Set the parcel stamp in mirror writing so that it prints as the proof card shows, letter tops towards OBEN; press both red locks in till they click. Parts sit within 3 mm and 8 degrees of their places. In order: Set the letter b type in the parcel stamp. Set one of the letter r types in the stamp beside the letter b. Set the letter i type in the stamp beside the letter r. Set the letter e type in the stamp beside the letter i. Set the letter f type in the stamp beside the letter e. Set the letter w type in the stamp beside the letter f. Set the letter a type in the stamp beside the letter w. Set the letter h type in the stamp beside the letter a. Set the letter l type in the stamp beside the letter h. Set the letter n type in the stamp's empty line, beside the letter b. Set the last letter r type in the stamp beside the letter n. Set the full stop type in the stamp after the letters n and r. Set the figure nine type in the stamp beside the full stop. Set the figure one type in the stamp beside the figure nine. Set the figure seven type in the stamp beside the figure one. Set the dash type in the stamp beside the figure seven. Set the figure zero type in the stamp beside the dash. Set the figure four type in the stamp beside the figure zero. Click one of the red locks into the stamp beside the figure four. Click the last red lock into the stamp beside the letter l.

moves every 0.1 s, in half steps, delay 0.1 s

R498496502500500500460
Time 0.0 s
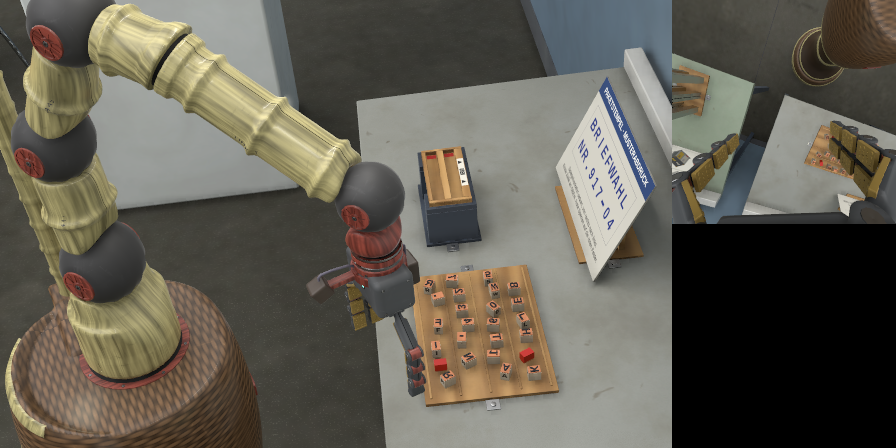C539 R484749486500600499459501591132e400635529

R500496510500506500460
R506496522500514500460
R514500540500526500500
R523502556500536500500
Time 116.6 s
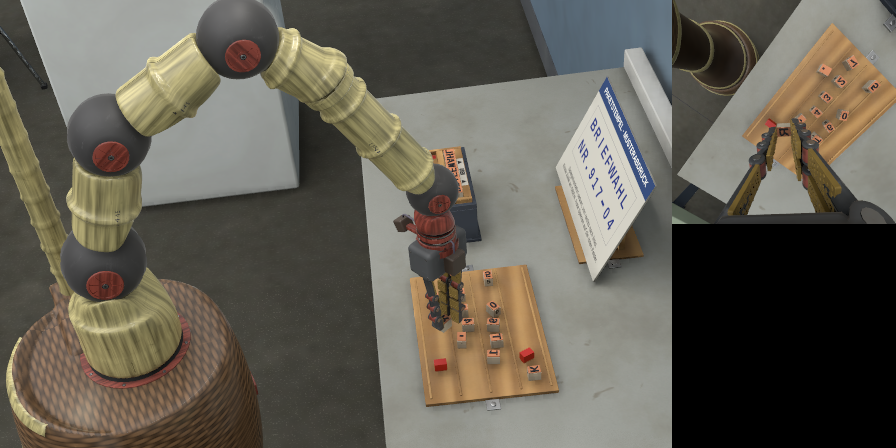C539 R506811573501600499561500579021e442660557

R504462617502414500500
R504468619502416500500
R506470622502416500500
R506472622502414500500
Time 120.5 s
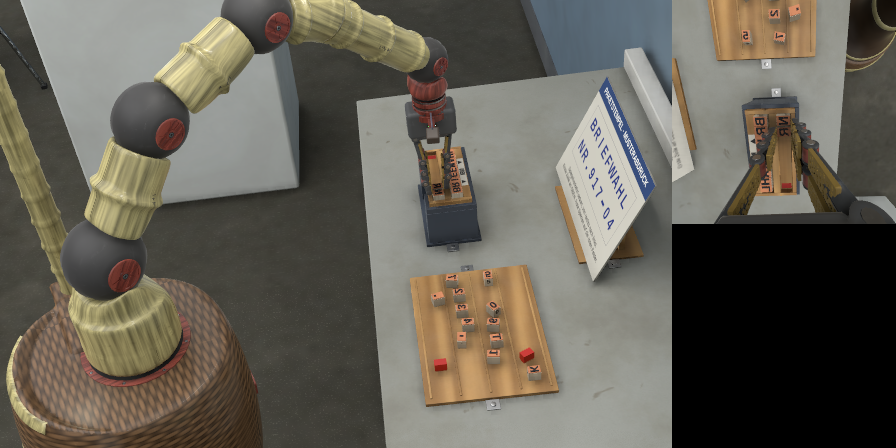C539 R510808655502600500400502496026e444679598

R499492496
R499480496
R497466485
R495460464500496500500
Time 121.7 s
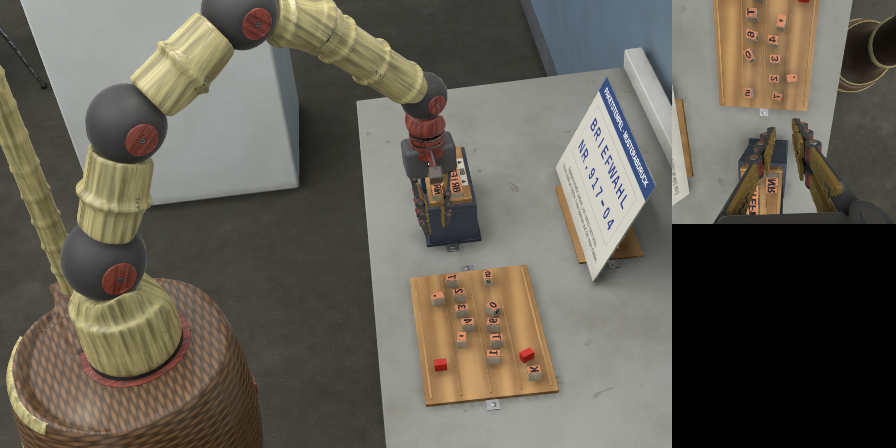C539 R506809618501600501401501484026e441666577

R488550422498490500500
R492550439498490500500
R496544458500490500500
R497536475500492500500
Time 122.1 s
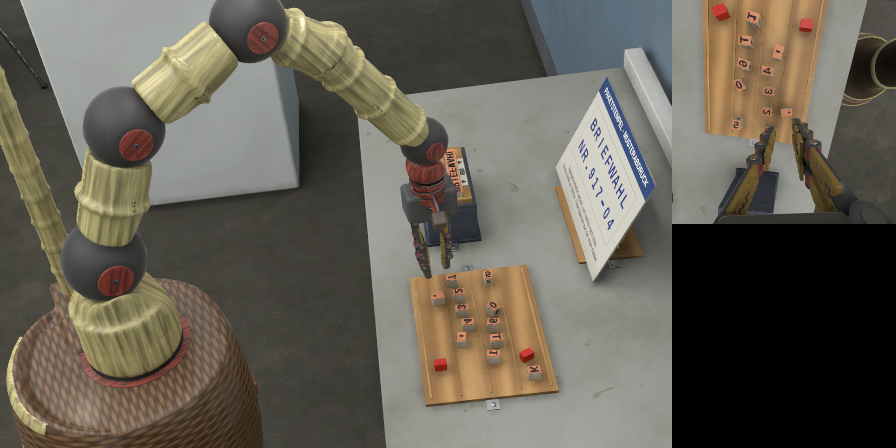C539 R504820603501600500403501477026e445669573

R499524487
R497516493498498500500
R496506497
R498500498
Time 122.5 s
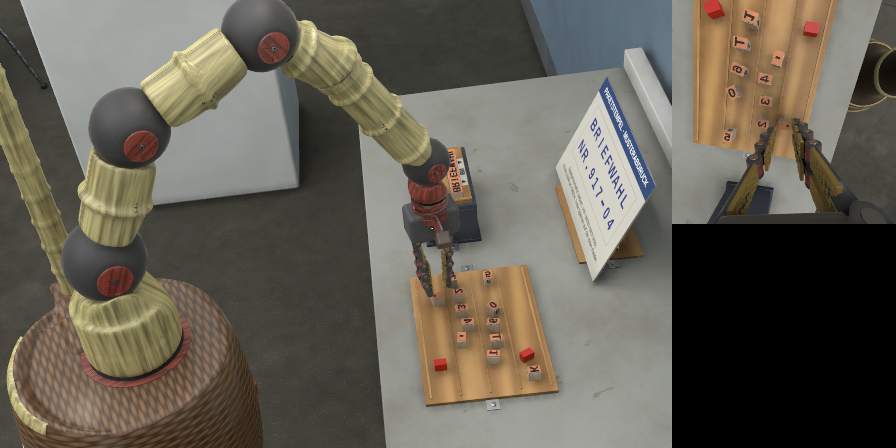C539 R504825601501600500403501474026e447672574

R498498498
hold
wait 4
R501496496
hold
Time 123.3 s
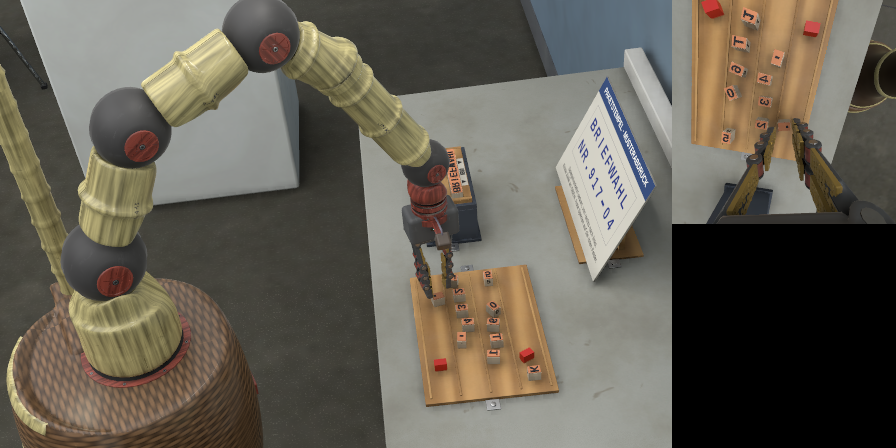C539 R504826601501600500403501474026e447672574

hold
hold
R498508498
R499520496502500498500
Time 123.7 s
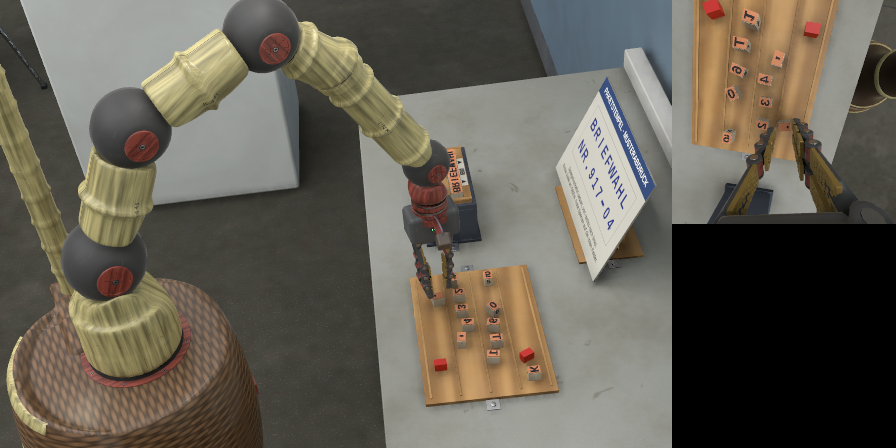C539 R504826601501600500403501474026e448672574

R499524496
R499518496
R500510498
R498506498
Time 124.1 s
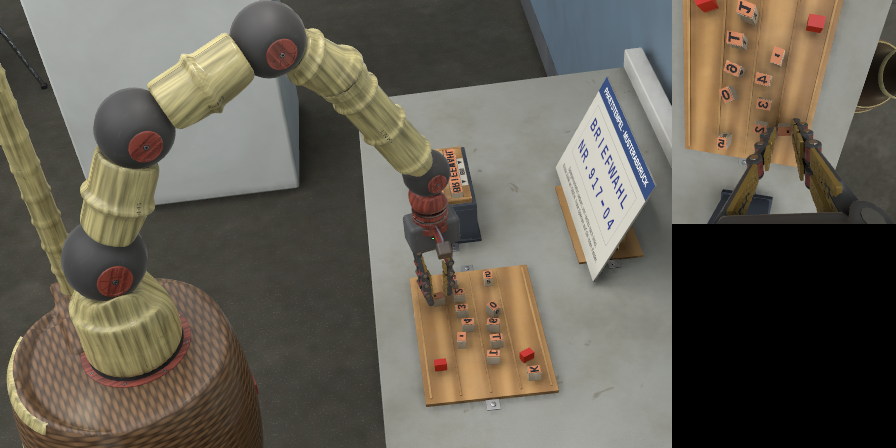C539 R504831600501600501403501474026e450675574

hold
hold
hold
R498496498500500500489
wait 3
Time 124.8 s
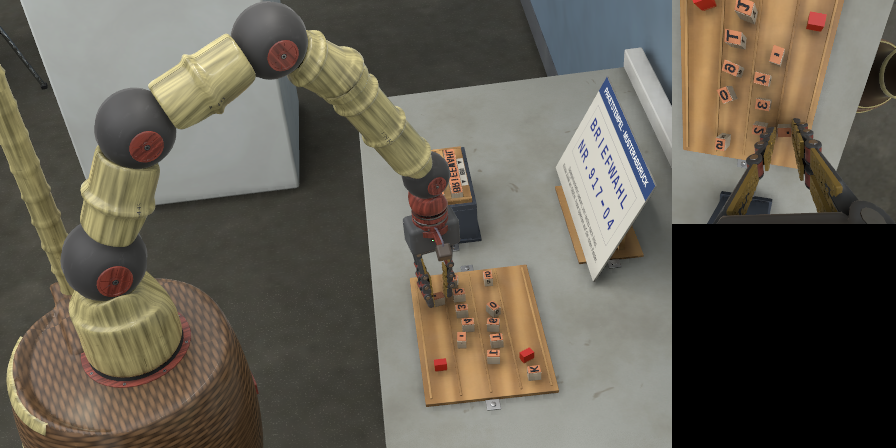C539 R504831600501600501403501474026e450675574

hold
hold
hold
R500498498500500500491
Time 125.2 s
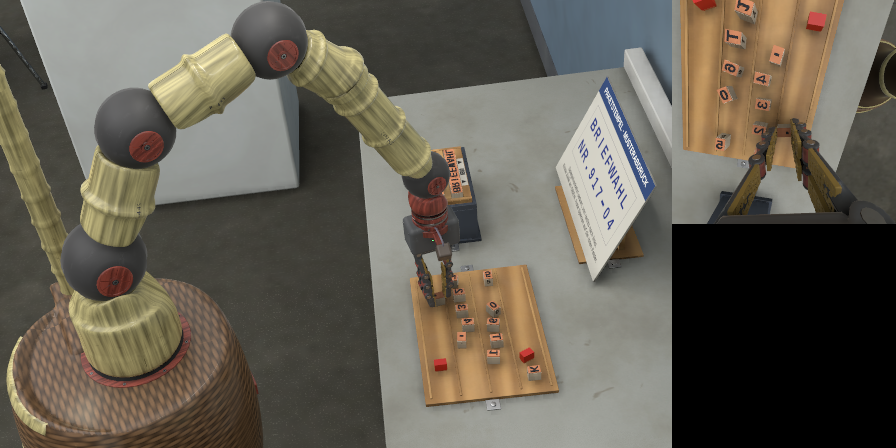C539 R504831600501600501403501474022e450675574

hold
hold
R498496498
R498484498
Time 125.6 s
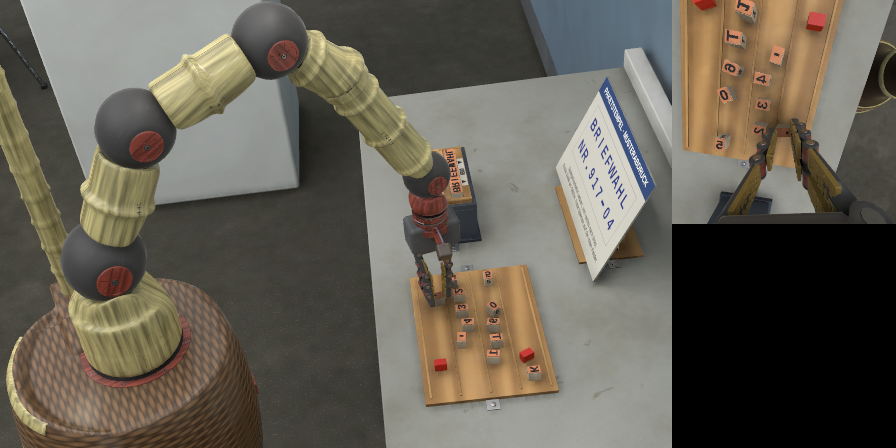C539 R504831600501600500403501474021e450675575

R500470498
R499452504
R500438512
R501428533500502500500
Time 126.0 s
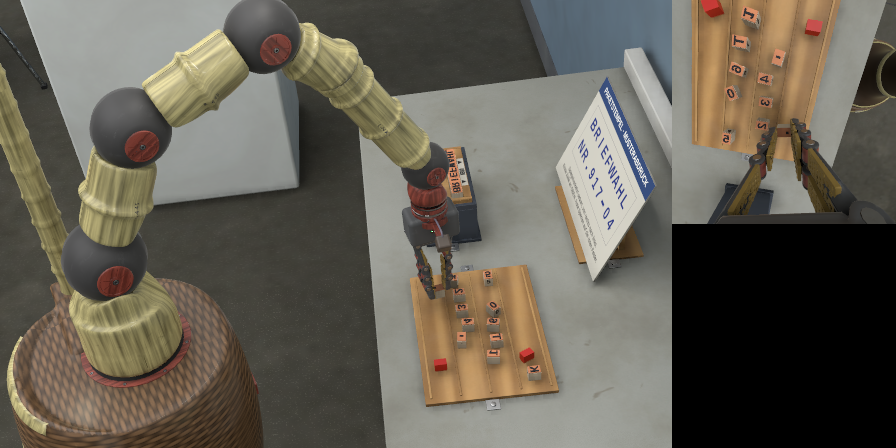C539 R504823602502600501403502475021e446670573

R505424554500506502500
R507426577500508502500
R510430592500508502500
R510438600500510500500
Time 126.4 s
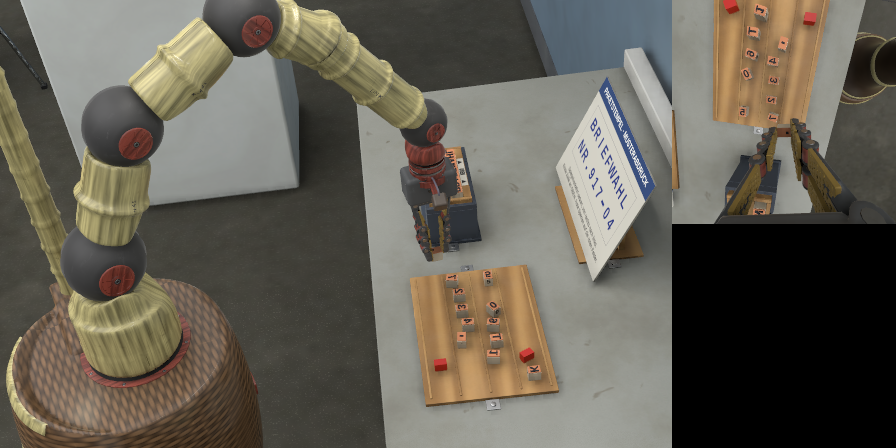C539 R506809616501600500402501479021e441665578

R509444604502510500500
R508450608502510500500
R510458608502510500500
R509470604502510500500
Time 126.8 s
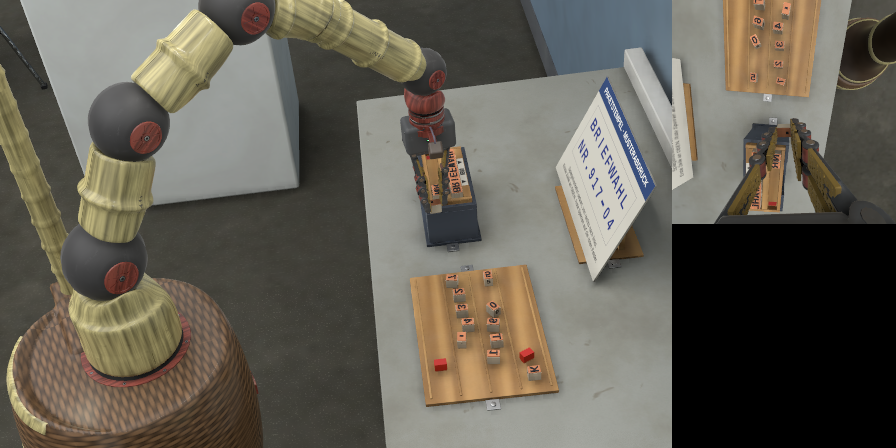C539 R508799638501600500401501486021e439667587

R509482594502510500500
R506496579502510500500
R504508562502510498500
R502516541502508498500
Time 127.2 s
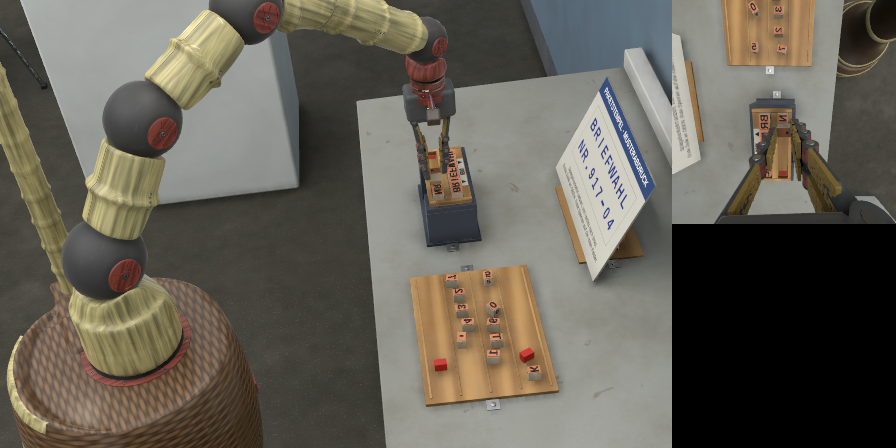C539 R509798656501600500400501493021e441674596

R501518523502506498500
R500516508
R498510500500502500500
hold
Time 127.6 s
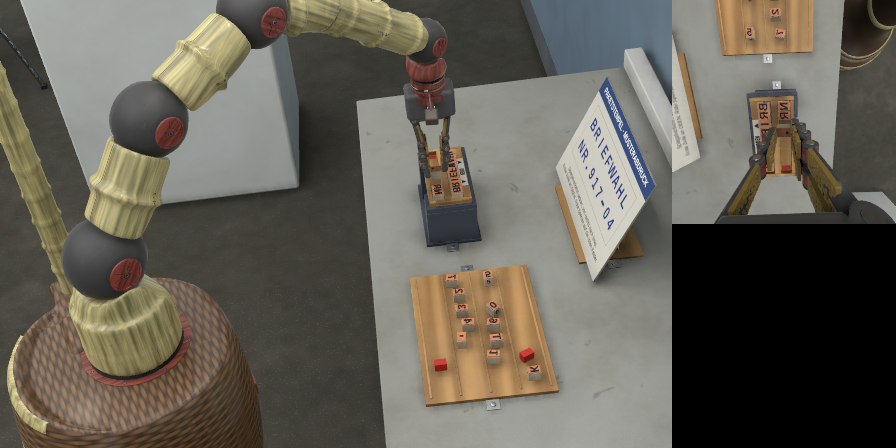C539 R510802659501600500400501496021e442677599

R498498498
hold
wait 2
R497508495500498500500
R497520493
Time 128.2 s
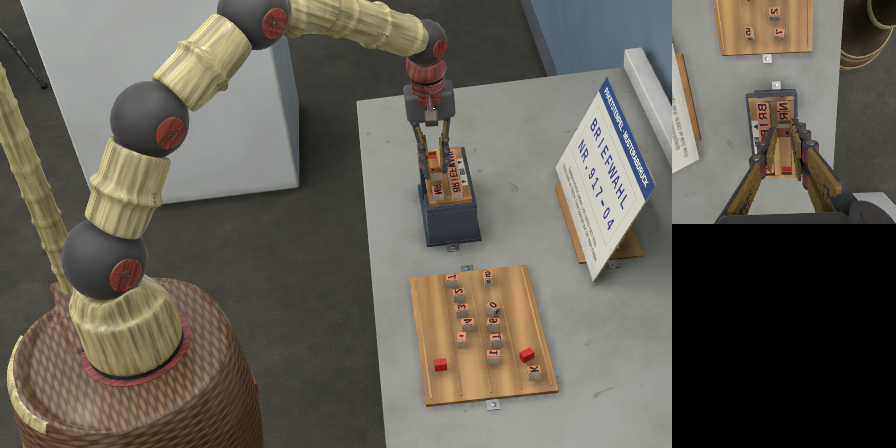C539 R509802659501600500400501496021e442677599

R497528495
R499524496
R499516496
R500508492
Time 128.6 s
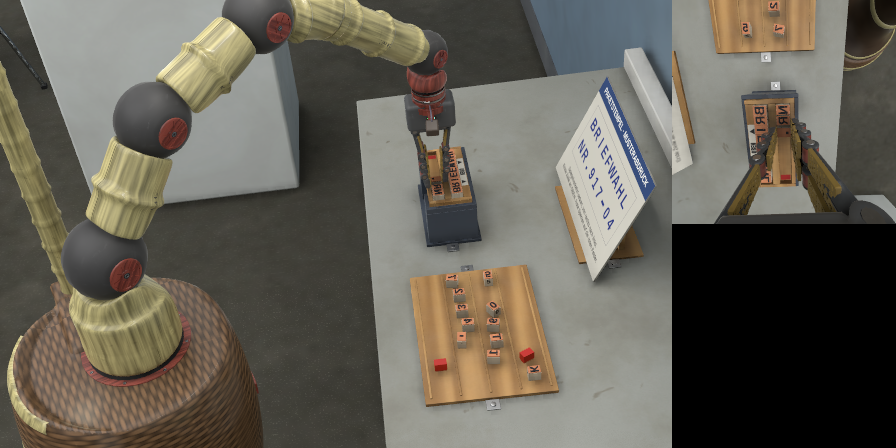C539 R509808659501600500400501496021e443680600

hold
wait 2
R499500496500500500510
R499500496500498500505
hold
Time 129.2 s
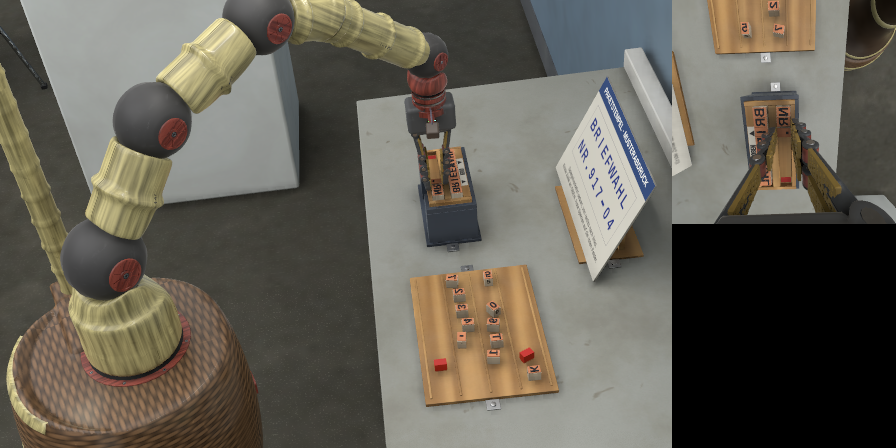C539 R509808658501600500400501496021e444680600

hold
hold
hold
R497498495
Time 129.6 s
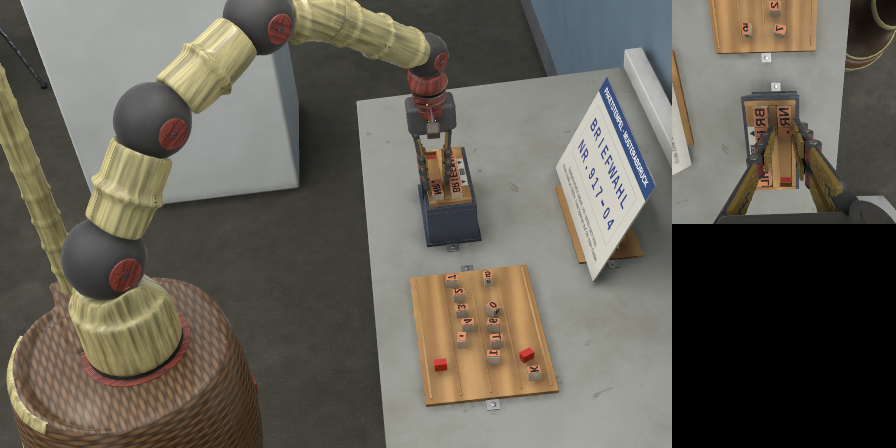C539 R510808658501600500400501495026e444680600

R497488495
R500474492
R505466475500502498500
R510466451500504500500
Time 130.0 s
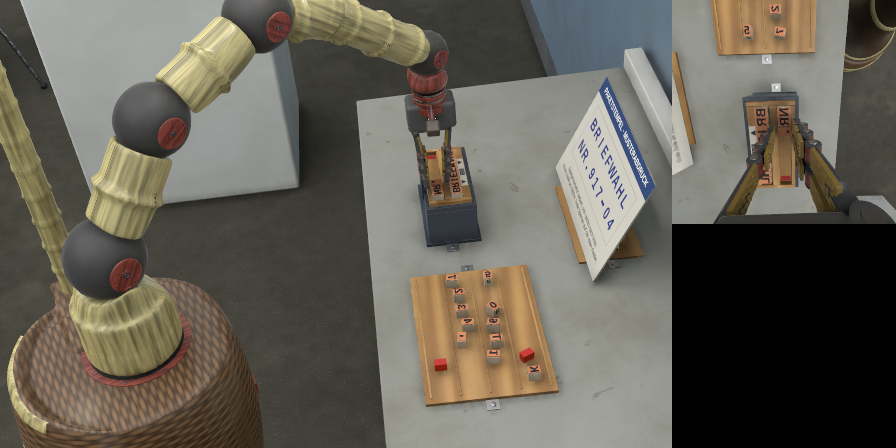C539 R510805657501600500400501495026e443678598

R514476423502506500500
R522486404502508500500
R523500390500508500500
R526506385500508500500
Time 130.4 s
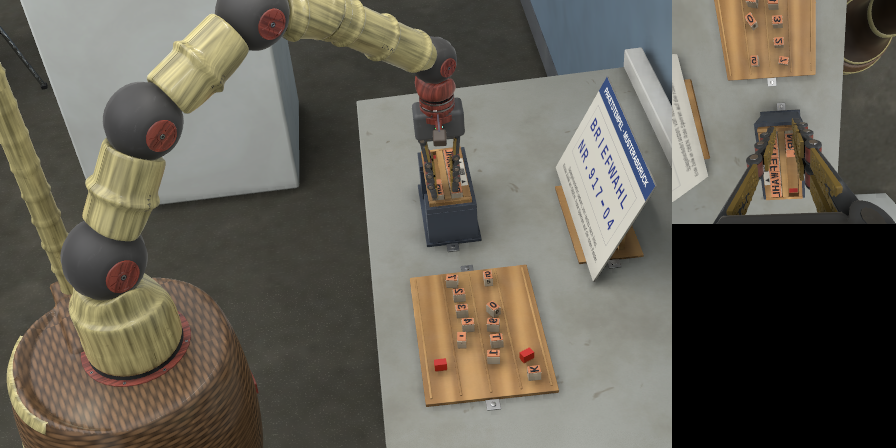C539 R514803639501600501400501500026e444672588

R527510381500508500500
R525514381498508500500
R525520381498508500500
R524526382498508500500
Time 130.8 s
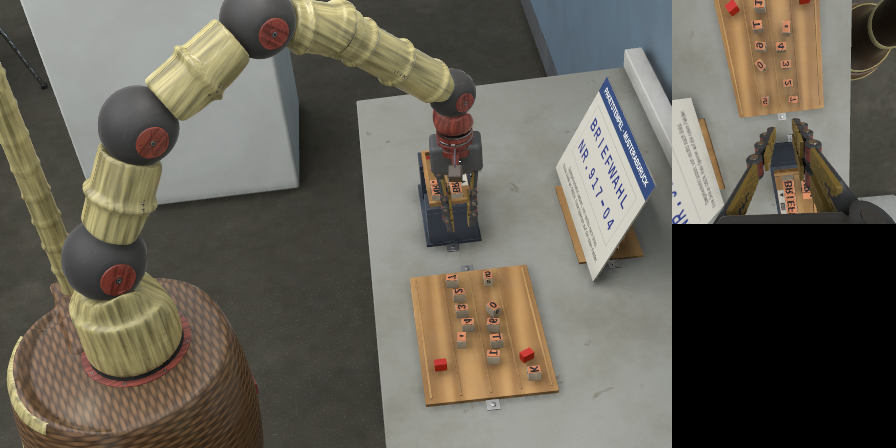C539 R520806615501600501400501506026e447670577

R526530383500508500500
R525532387500508500500
R521536396498508500500
R519540410498508500500
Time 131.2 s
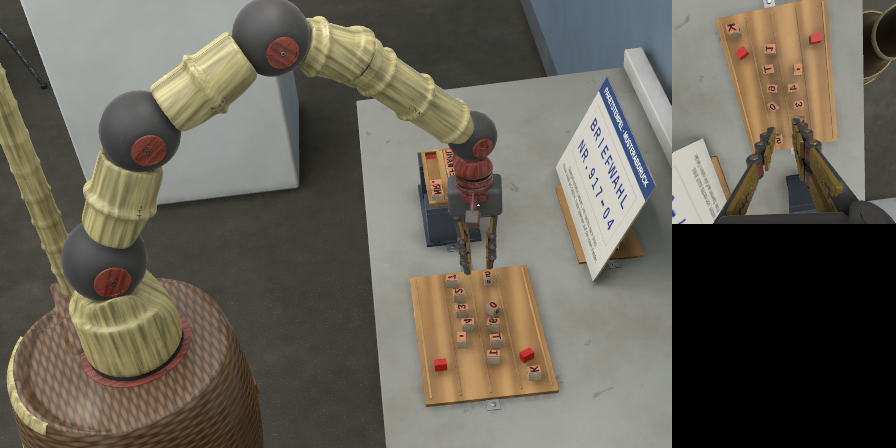C539 R525814593501600501401500512026e453672567

R515540429498508500500
R511538445498508500500
R505534464
R502528478500504498500
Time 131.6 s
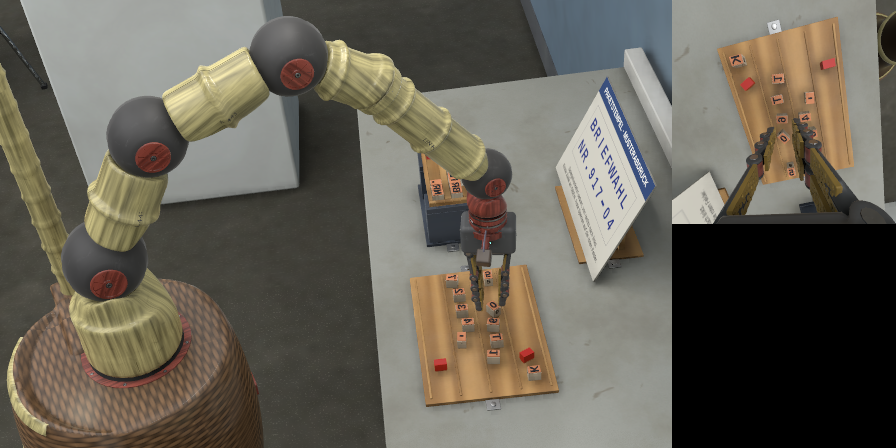C539 R528822581500600500401500516026e458676562

R500520492
R499512496
hold
hold
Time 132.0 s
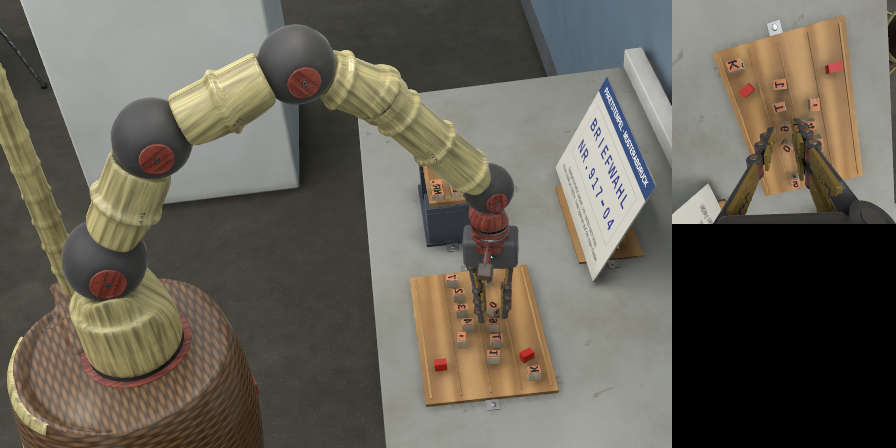C539 R528826579501600501402501518026e459678561

hold
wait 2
R498496502
hold
hold
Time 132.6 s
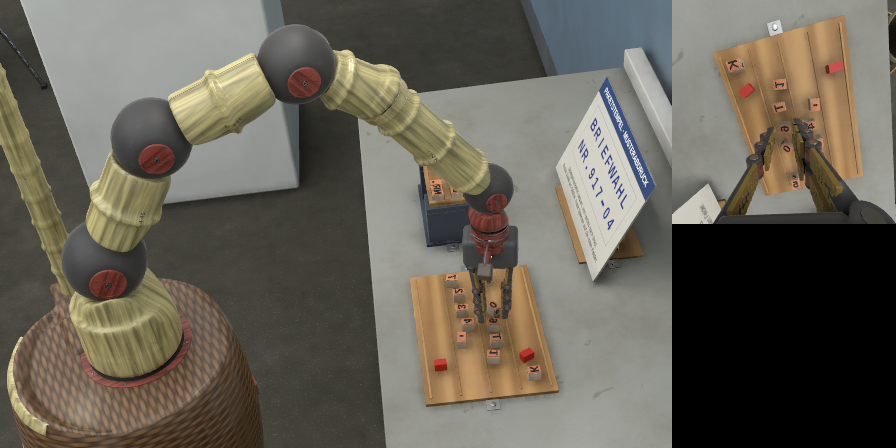C539 R528825580501600501402501517026e459678561

hold
R498508500
R498520500498502500500
R496526499
R498520500
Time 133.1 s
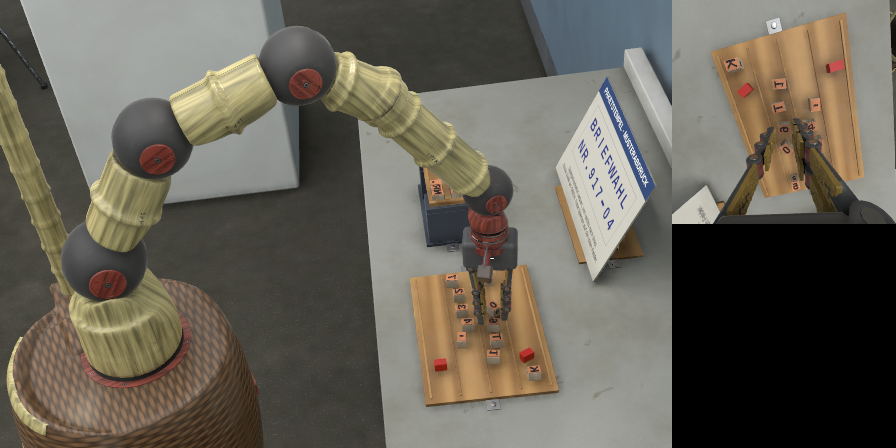C539 R528828580501600500402501518026e460681562

R498512500
R498504500
hold
hold
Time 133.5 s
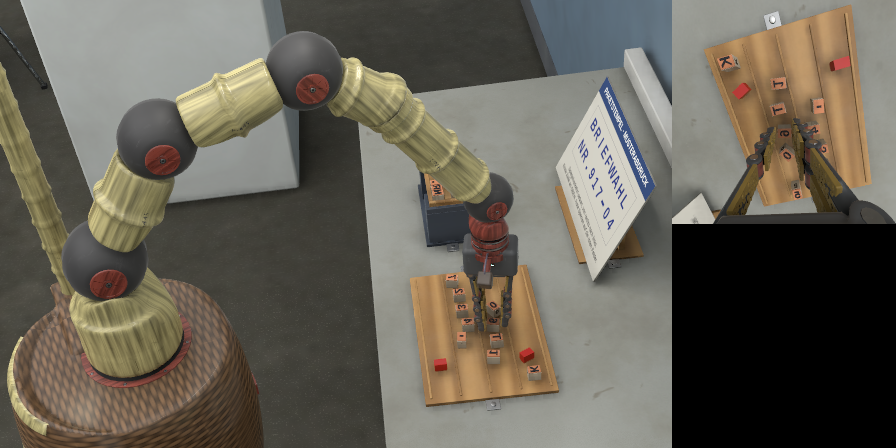C539 R528831580501600500402501518026e461682562

hold
R498498498500500500489
hold
hold
R498496500
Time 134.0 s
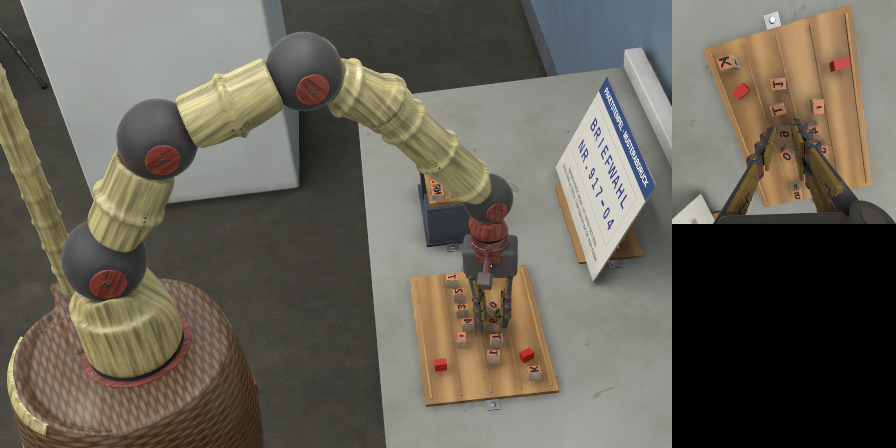C539 R528831580501600500402501518024e461682562

hold
hold
hold
R498496500500500500492
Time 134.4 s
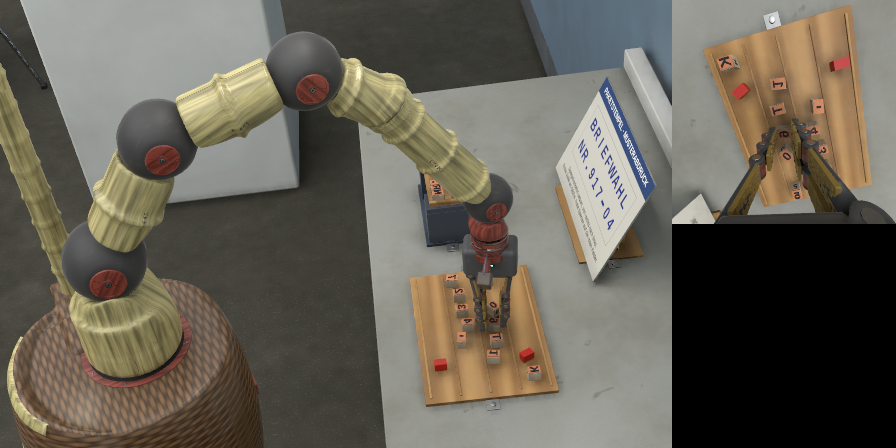C539 R528831580501600500402501518021e461682562

R498494500
R498486500
R498474500
R497458504
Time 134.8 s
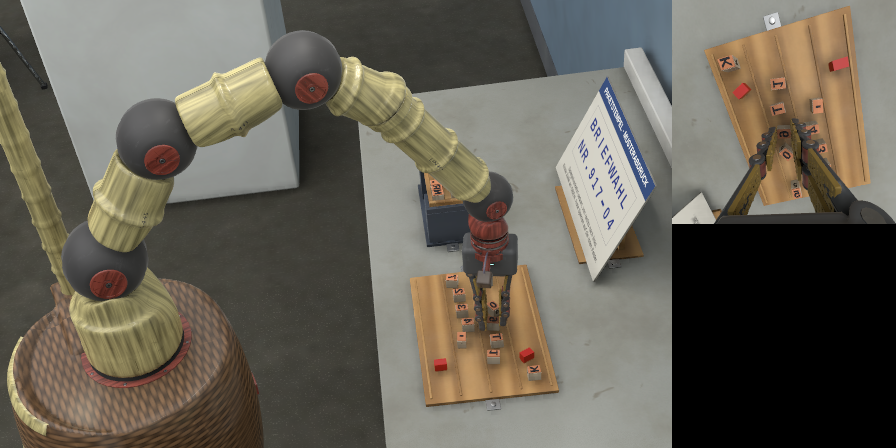C539 R528829580501600500402501518021e460681562

R496446509500504500500
R492438529500520500500
R489436551500540502500
R483442572500564502500
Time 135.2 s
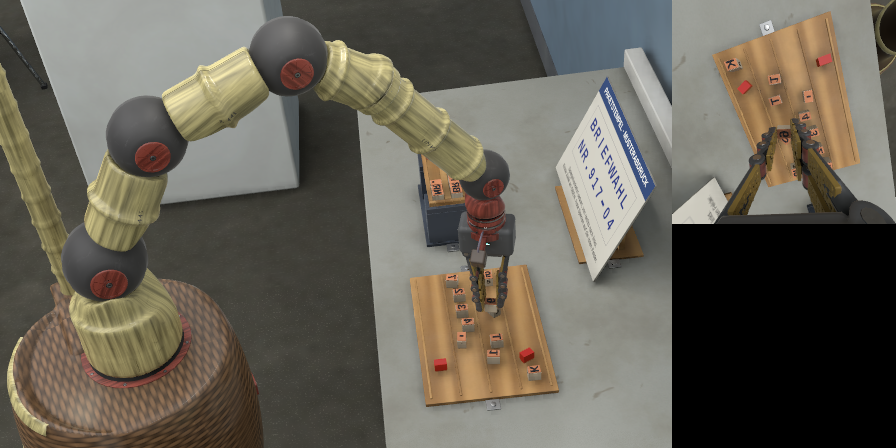C539 R527818585501600500405501532021e455674564

R480446586500580502500
R477450591500588500500
R479452594502590500500
R477460593502592500500
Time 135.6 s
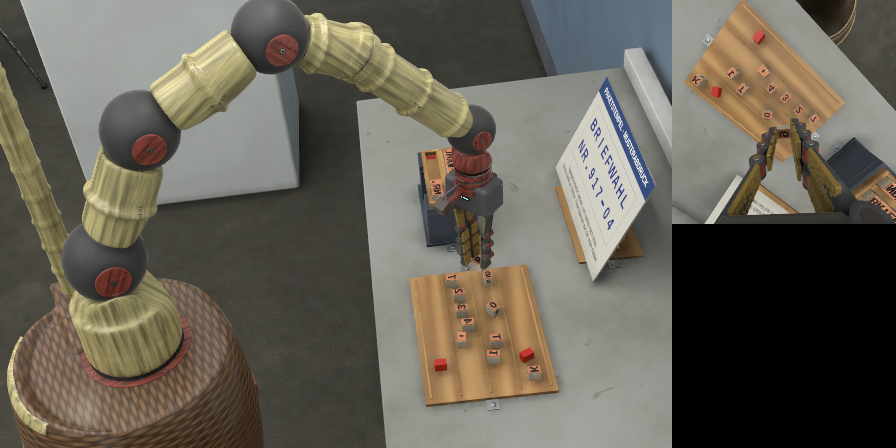C539 R523808604501600499439501579021e449670572

R478464596502592500500
R478468596502592500500
R478468598502592500500
R478472598502592500500
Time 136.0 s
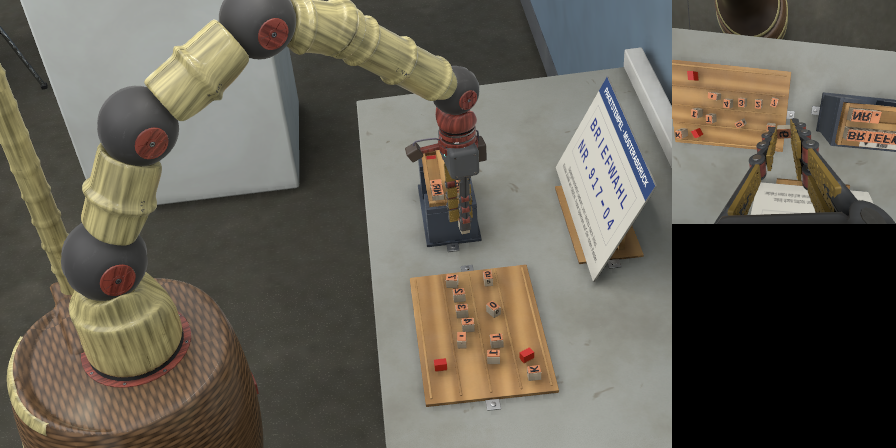C539 R518802624500600499499501600021e445669581

R476474597502590500500
R476480597502590500500
R478482598502592500500
R479490592500592500500
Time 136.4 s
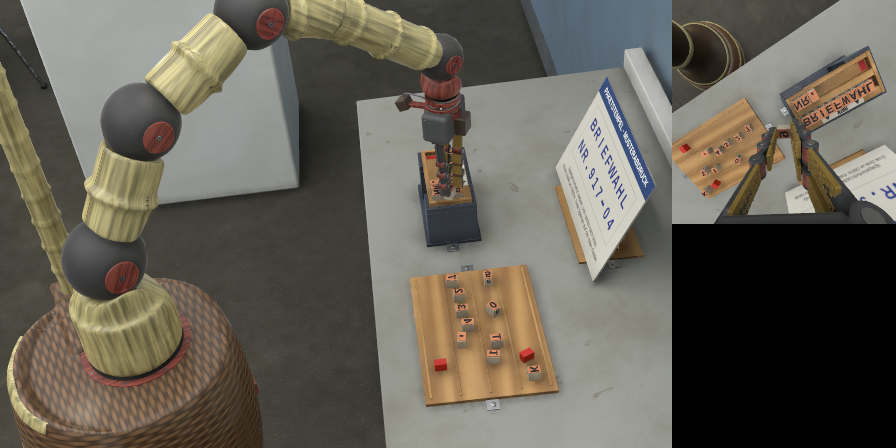C539 R513798645500600500559500581021e443672591

R481496582500592498500
R482502568502590498500
R485506554502588498500
R489512534502576498500
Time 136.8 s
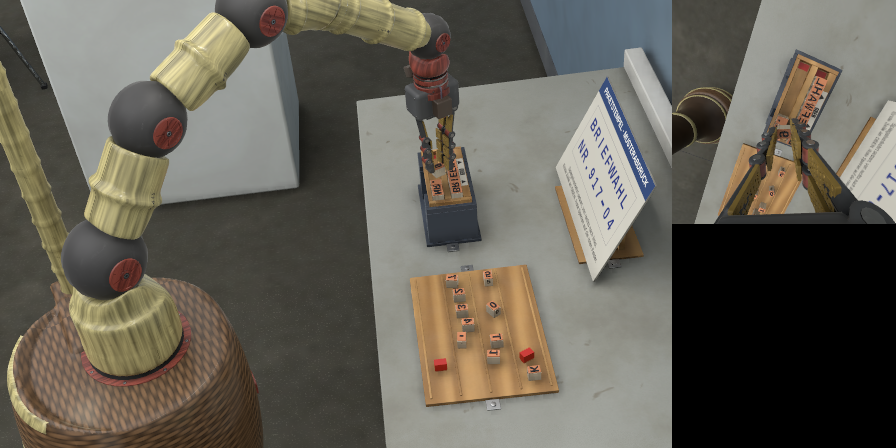C539 R510798660501600500595500530021e442676598

R494516521500558500500
R496512509502532500500
R498506502
R498502498
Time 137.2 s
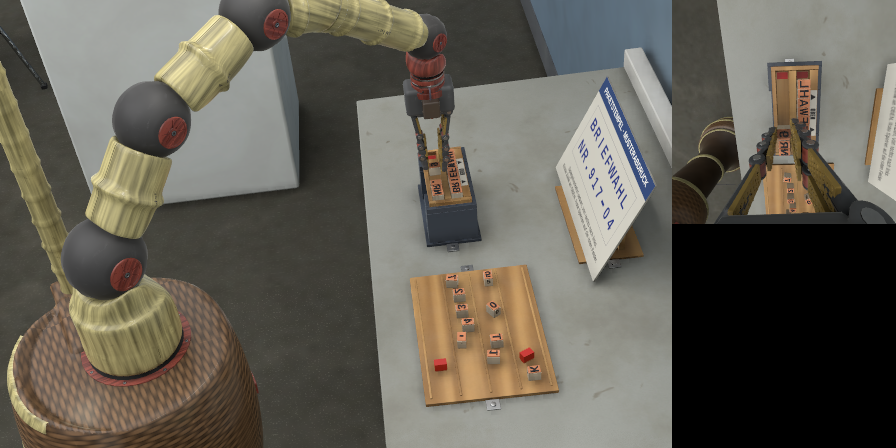C539 R509802663500600500600500504021e442679601

hold
hold
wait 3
R499494496
hold
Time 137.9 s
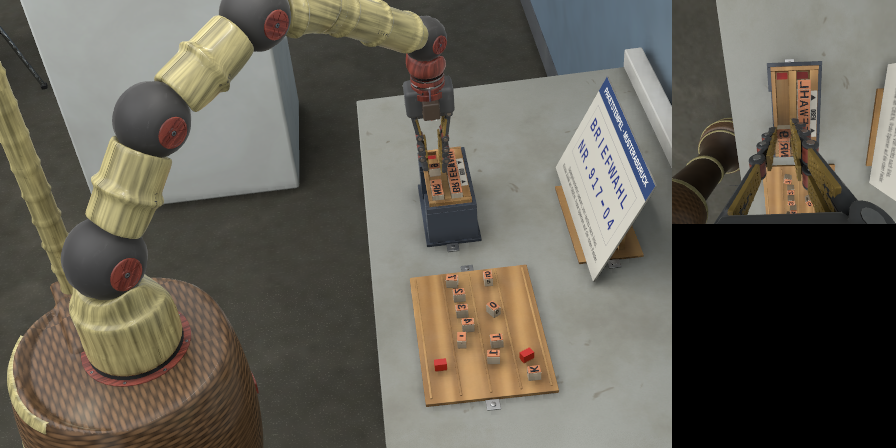C539 R509802663500600500600500504021e442679601

R499496496
hold
hold
hold
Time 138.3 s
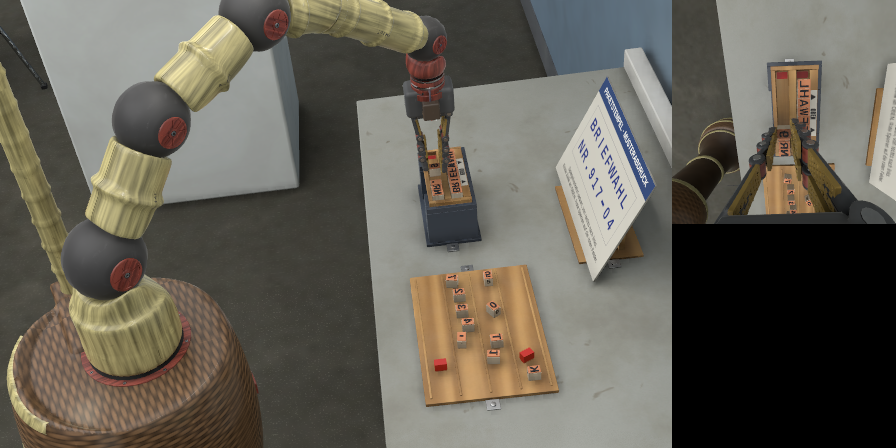C539 R509802663500600500600500504021e442679601

R499508496
R499520496
R499528496
R500522498500502498500
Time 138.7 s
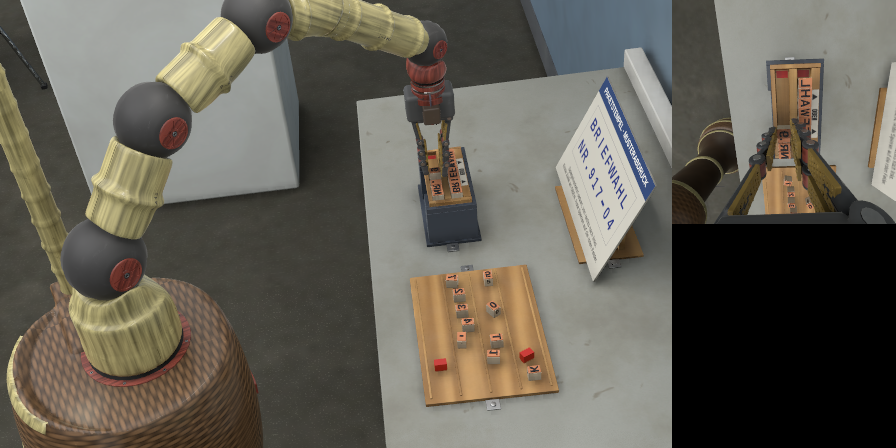C539 R509806663500600500600500504021e443681601

R499516496
R497508493
hold
hold
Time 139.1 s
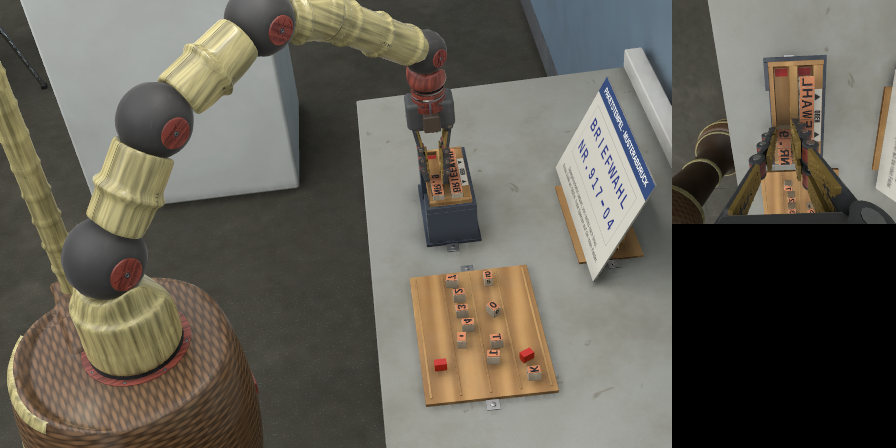C539 R509809662501600500600499503021e443682602

hold
hold
R498496498500500500510
R498496498500500500505
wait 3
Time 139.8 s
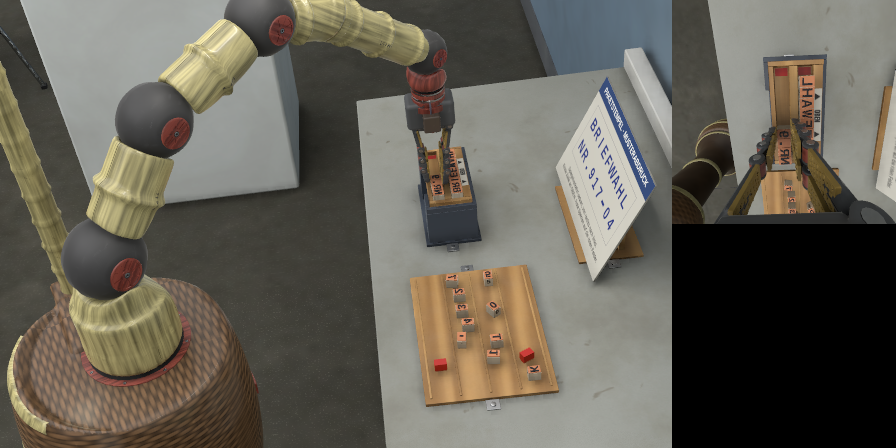C539 R509809662501600500600499503024e443682602

hold
R499488496
R499476496
R502466482
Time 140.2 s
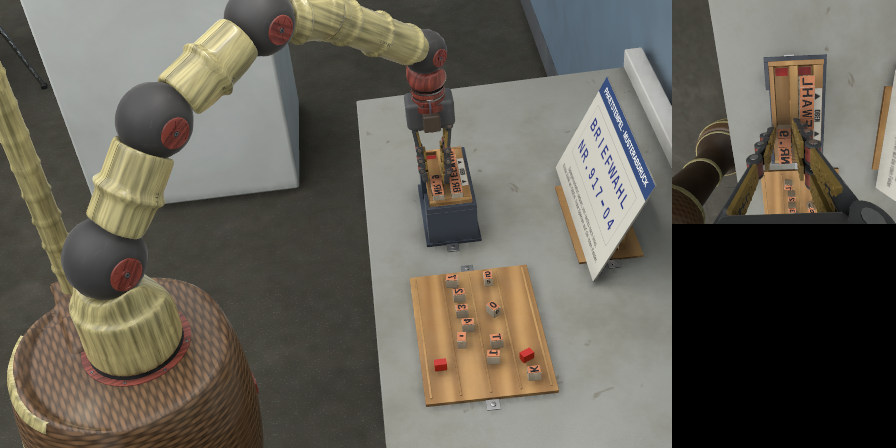C539 R509807662501600500600499503026e443681601

R505466456
R509474426500502500500
R514484403500504500500
R515492387500506502500
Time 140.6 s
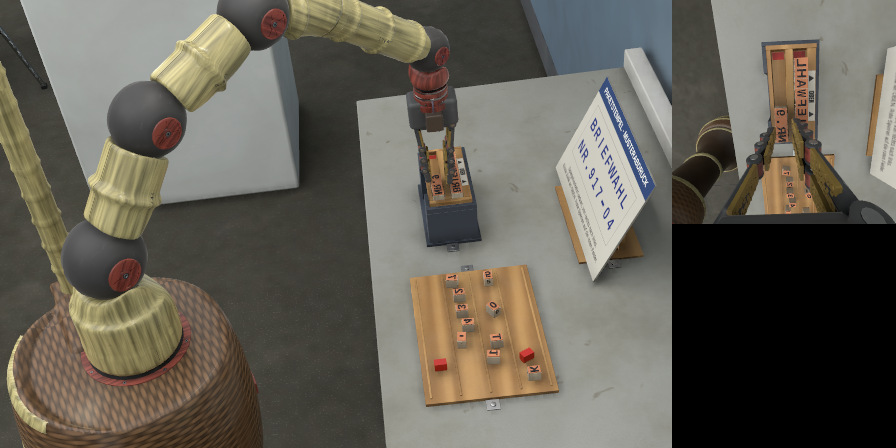C539 R511802650501600500600499502026e443674594

R518500375
R519504369500504500500
R517508367498504500500
R517510369498506500500
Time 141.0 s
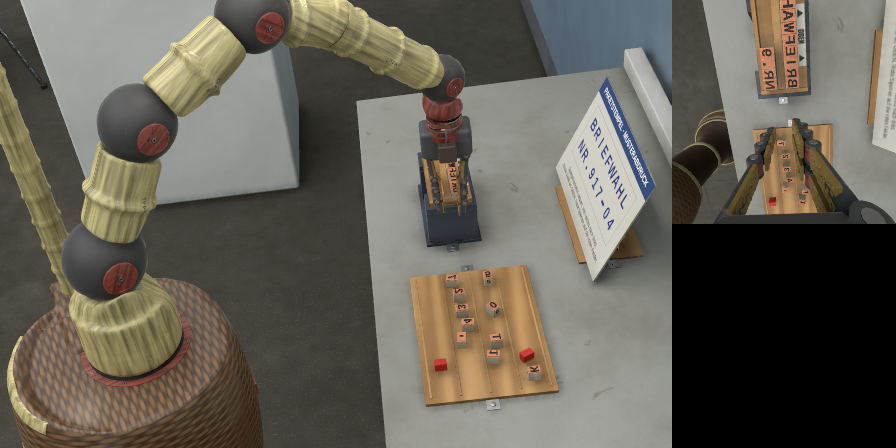C539 R516804624501600501600499499026e444669581

R517514369498506500500
R519518369
R519522369498504500500
R519526369498506500500
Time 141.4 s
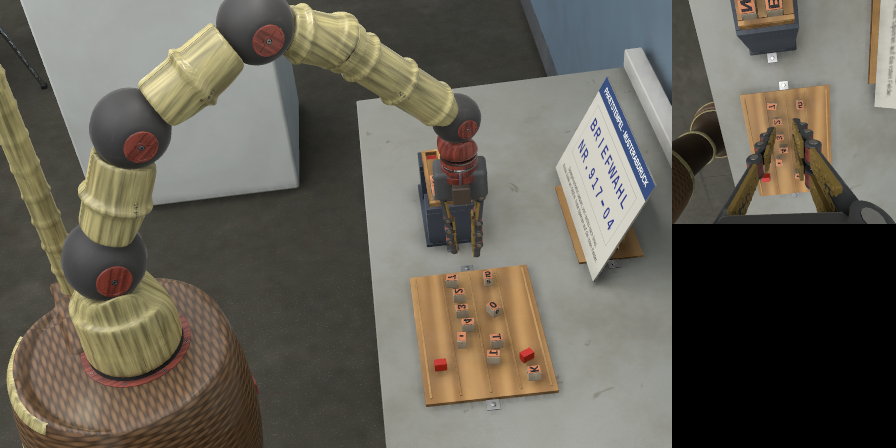C539 R520808598501600501600499495026e447667568

R518528371498506500500
R517532377498504500500
R515536389498504500500
R513538407498504500500
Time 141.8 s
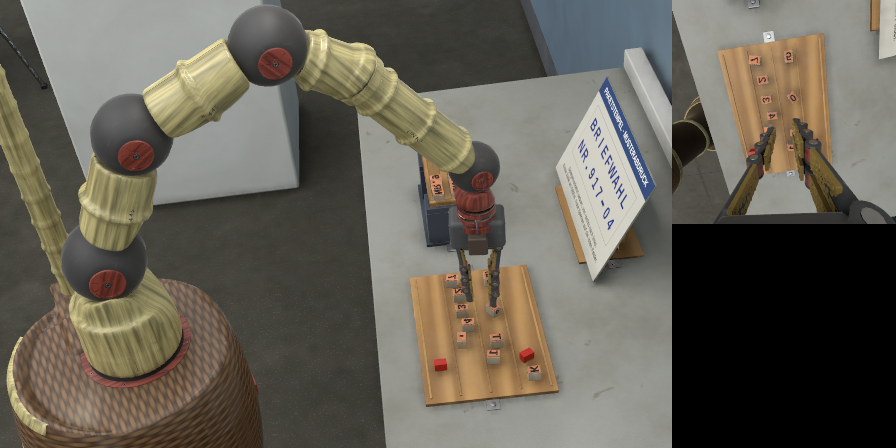C539 R524815573501600501600499492026e452670557

R509538426498506500500
R507534448
R503530468498504500500
R502522482
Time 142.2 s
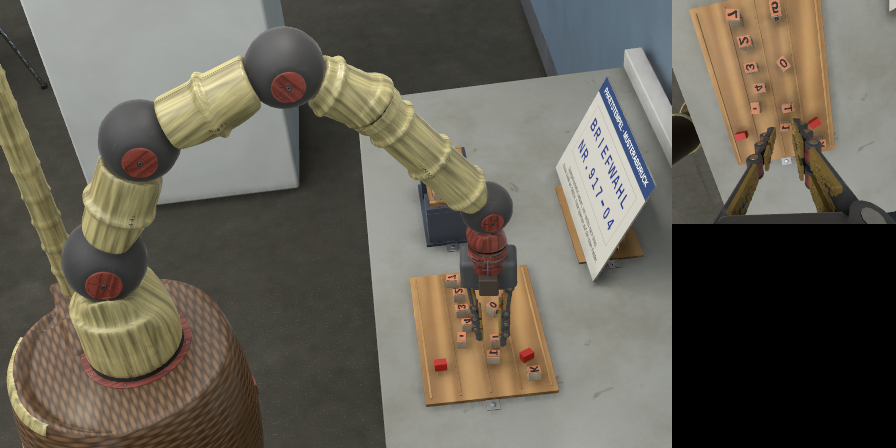C539 R526823561500600500599500489026e457674551

R498516491
R498508498
hold
hold
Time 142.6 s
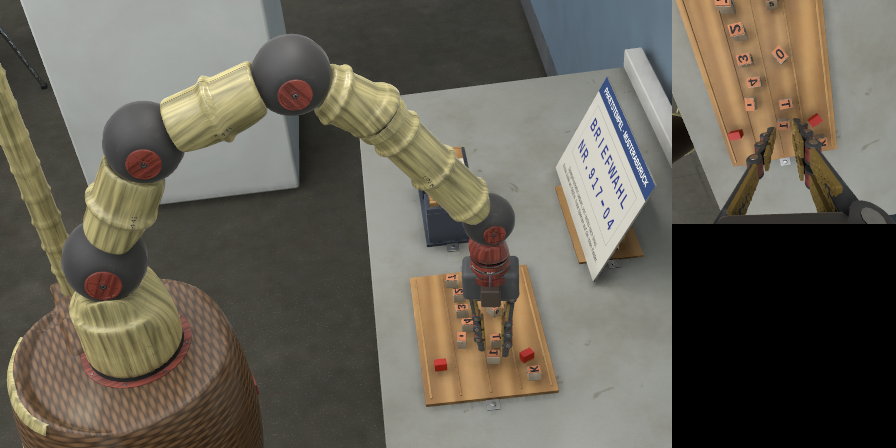C539 R526826560500600500599500488026e458676551

hold
hold
Re511498504
hold
hold
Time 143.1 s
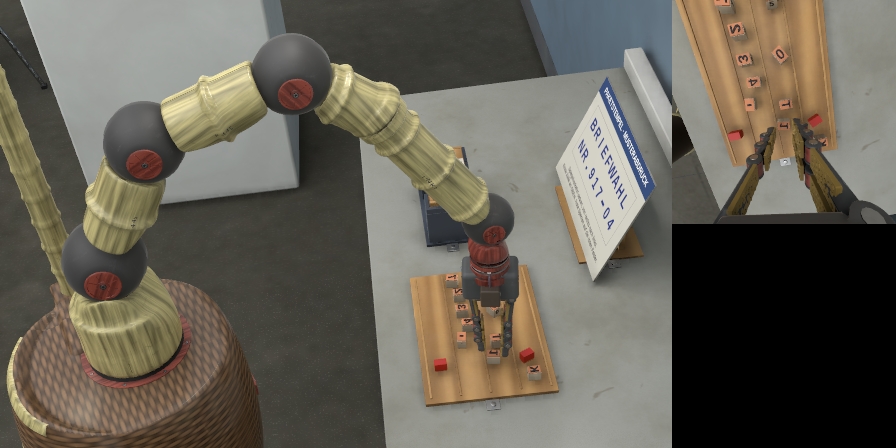C539 R526825560501600500599499488026e459675551

R498508502
R498518502502498500500
R498524502
R500518500
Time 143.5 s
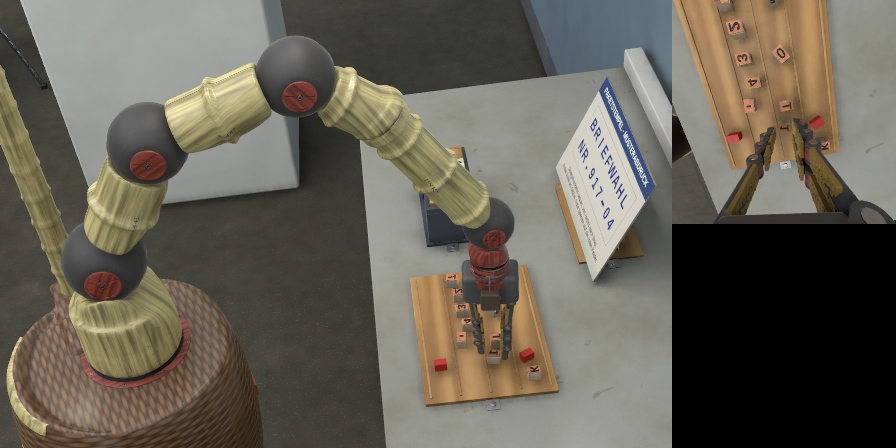C539 R526829560500600500599500489026e460678551

R498512500
R496506499
hold
hold
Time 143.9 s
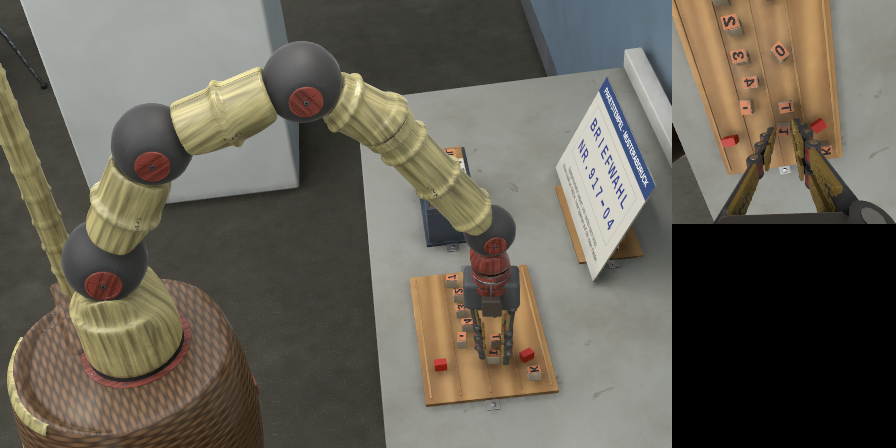C539 R526831560500600500599500489026e461679551

hold
hold
hold
R498498502
R497498504
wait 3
